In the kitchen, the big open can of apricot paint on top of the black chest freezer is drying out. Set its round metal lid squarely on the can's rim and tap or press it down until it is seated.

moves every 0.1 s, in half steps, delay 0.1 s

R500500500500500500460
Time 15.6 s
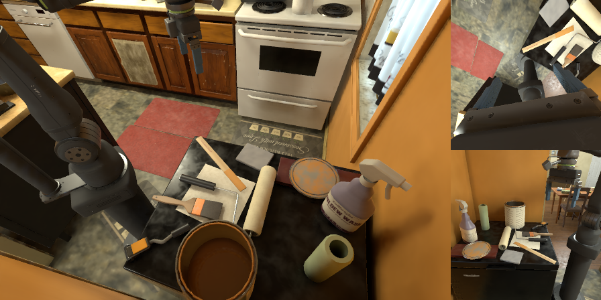C551 R467589402500600500544500410110

R508506498496500500500
R520516494492502498500
R542532491486502494500
R560544485478504492500
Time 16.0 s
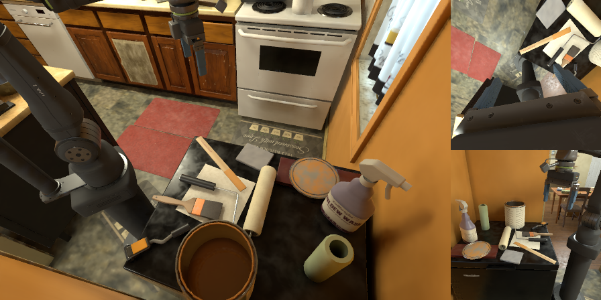C551 R472593401502600494543494410089

R574554483470506490500
R584560479466506489500
R586562479466504489500
R586564479466504487500
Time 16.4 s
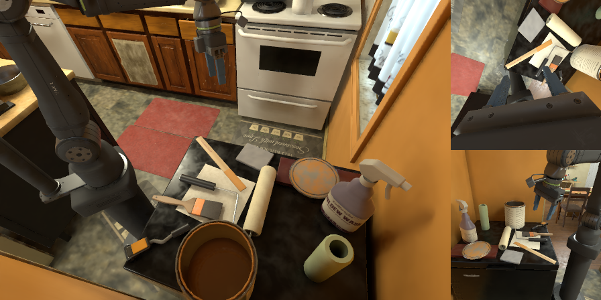C551 R487604397507596474539473412070

R586562479466506487500
R588562479466506487500
R584558481468504487500
R584558481468504487500
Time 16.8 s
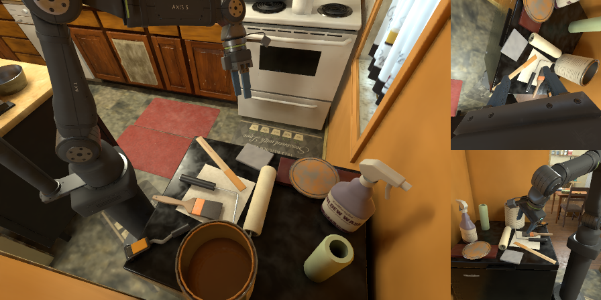C551 R508619393514584448531446422070

R584558479466506487500
R586560481466506487500
R584558481466504487500
R586558481466504487500
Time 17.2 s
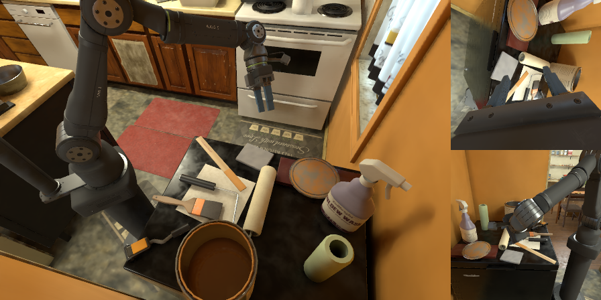C551 R525630389518570431524428434070

R584558481466504487500
R586558481466506487500
R584556483466506487500
R584558483466504489500
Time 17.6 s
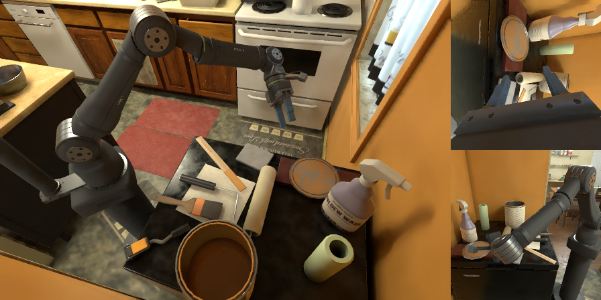C551 R543642385519549415514413453070

R580554483468504489500
R576552483470504490500
R556536489476502492500
R538526493482502494500
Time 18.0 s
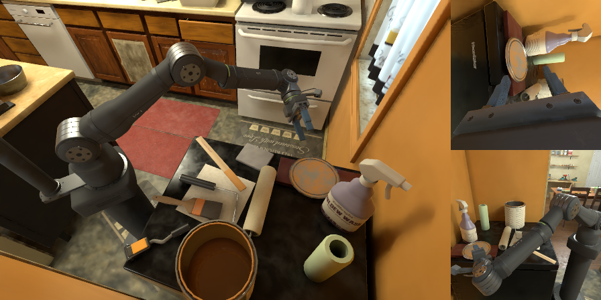C551 R560654382519527406507404473070

R520512496
R508506498496500498500
hold
hold
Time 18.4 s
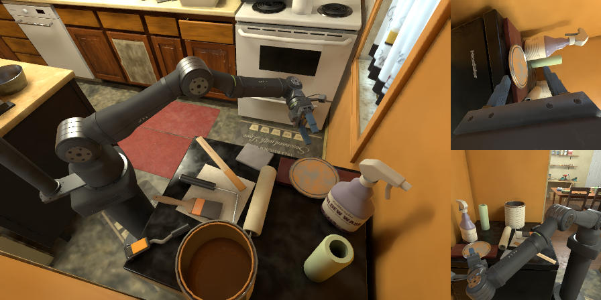C551 R563656382519521404504402480070

R500500498
R496508494
R490518486
R486524478
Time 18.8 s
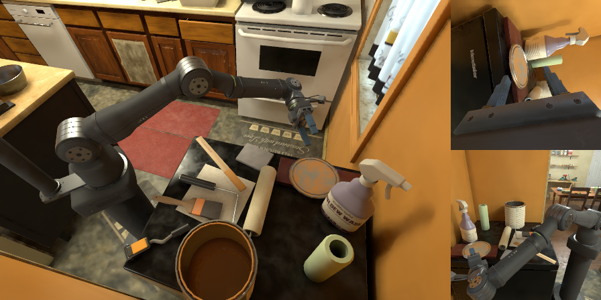C551 R563657381519521404504402480070

R486526470
R493518466
R501508466
R504504470
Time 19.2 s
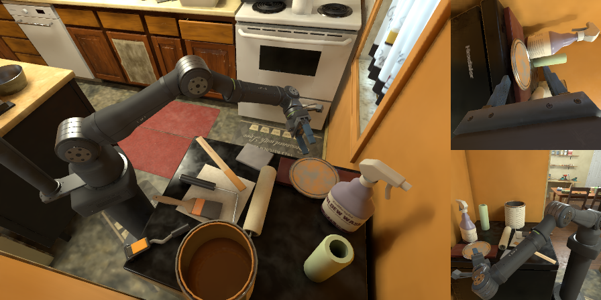C551 R561662374519521404504402480070

R504504472
R504502474
R504502480
R502500490
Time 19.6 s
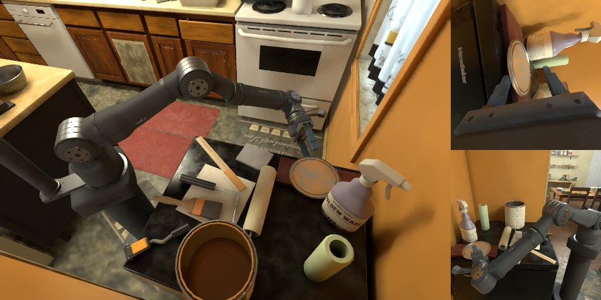C551 R562662368519521404504402480070

hold
R500500500
hold
R500500500500500500460
R500500500500500500460
R500500500500500500460
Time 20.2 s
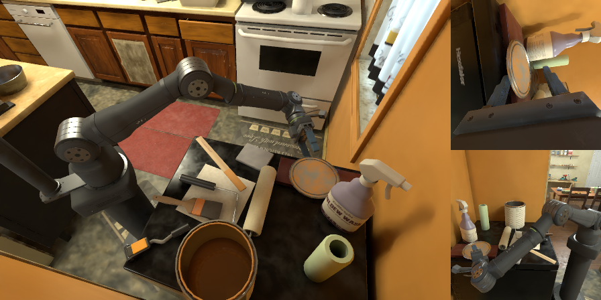C551 R562663367519521404504402480070

hold
R500500500500500500460
R500500500500500500466
hold
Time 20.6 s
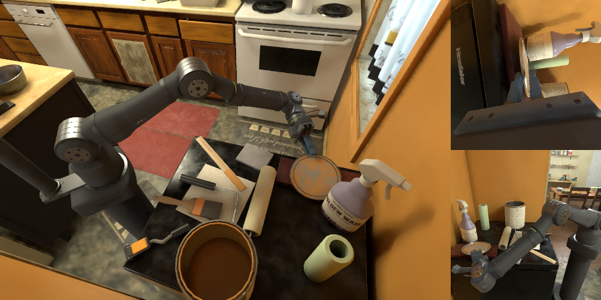C551 R562663367519521404504402480006

hold
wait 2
R498486506
R494470512
R486448518
